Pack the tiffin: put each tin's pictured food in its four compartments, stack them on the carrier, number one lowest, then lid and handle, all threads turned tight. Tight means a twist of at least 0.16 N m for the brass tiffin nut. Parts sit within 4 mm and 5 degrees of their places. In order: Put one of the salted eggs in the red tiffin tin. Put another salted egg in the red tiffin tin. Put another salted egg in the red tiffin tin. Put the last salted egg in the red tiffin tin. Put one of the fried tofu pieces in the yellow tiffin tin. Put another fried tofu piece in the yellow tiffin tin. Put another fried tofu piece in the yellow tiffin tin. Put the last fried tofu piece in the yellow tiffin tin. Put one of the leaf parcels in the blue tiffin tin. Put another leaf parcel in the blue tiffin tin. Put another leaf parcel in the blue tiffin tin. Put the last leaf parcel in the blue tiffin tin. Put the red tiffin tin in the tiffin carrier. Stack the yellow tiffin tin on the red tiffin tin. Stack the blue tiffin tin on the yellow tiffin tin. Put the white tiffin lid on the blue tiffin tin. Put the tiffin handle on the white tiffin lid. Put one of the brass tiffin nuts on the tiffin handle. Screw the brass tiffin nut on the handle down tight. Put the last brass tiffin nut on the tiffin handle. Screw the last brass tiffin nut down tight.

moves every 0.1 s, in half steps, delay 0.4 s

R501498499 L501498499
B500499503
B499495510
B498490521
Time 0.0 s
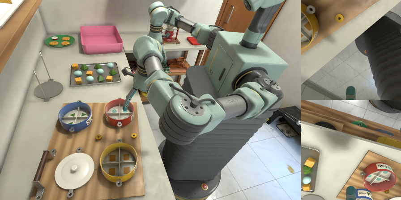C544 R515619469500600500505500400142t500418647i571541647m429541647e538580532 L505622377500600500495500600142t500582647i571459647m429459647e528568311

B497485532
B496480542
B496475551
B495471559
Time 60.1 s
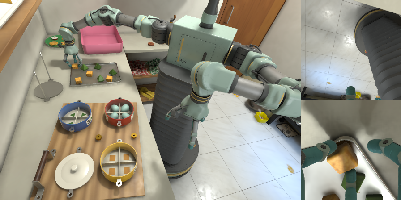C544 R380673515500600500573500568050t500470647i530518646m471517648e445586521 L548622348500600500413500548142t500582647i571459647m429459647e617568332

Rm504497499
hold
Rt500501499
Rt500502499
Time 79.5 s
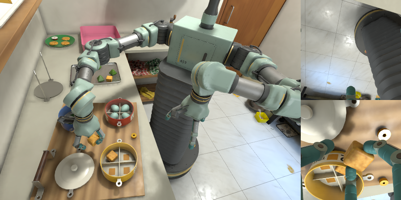C544 R455653345500600500555500583046t500465646i525515648m476514649e454590417 L548622348500600500413500548142t500582647i571459647m429459647e617568332

B509528492
B514542489
B517552486
B519558485
B520559484
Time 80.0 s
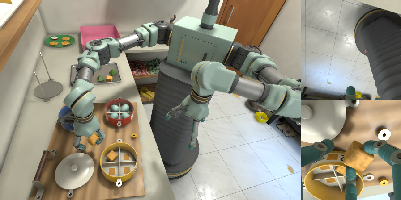C544 R455653345500600500556500583046t500465646i525515648m476514649e457590413 L549621347501600499413501549142t500582647i571459647m429459647e619568328

B519554485
B516545487
B511534491
B506520495
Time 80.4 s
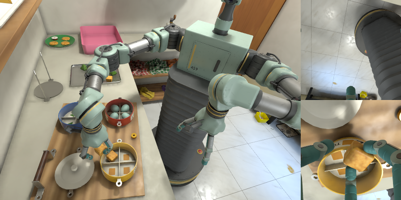C544 R468653331499600501559500581046t500465646i525515648m476514649e472590400 L562622329500600500415500552142t500582647i571459647m429459647e630568308

hold
hold
hold
hold
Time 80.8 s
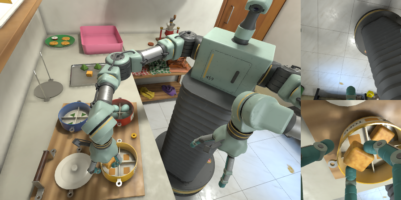C544 R475653322499600501562500579046t500465646i525515648m476514649e479590394 L569622316500600500417500555142t500582647i571459647m429459647e635568297

hold
hold
hold
hold
